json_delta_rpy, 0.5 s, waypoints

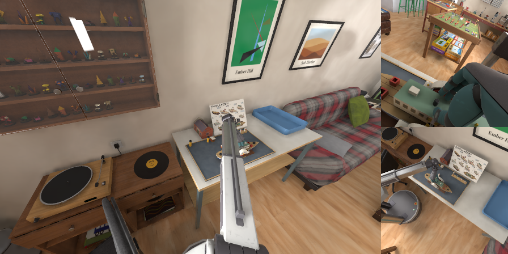R 602 -465 119, -1 -29 -96, -100 -7 3, 23, tips 15 28 122, 21 67 123, 4 66 123, -12 64 118, -28 69 108. Base. Camera 33 143 812, 77 -26 -58, -32 -95 0

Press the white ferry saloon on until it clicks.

{"arm": {"position": {"x": 2.8, "y": 7.2, "z": 2.0}, "rotation": {"roll": -0.7, "pitch": -1.1, "yaw": -0.1}, "grip": 0.26, "thumb": {"thumb_x": 0.2, "thumb_y": 0.4, "thumb_z": -0.4}, "index": {"index_x": 0.0, "index_y": -0.8, "index_z": -0.1}, "middle": {"middle_x": -1.0, "middle_y": 3.0, "middle_z": 1.0}, "ring": {"ring_x": -4.3, "ring_y": 9.7, "ring_z": 3.1}, "little": {"little_x": 0.2, "little_y": 0.5, "little_z": 0.0}}, "base": {"forward": 0.0, "left": 0.1, "turn_left": 0.0}}
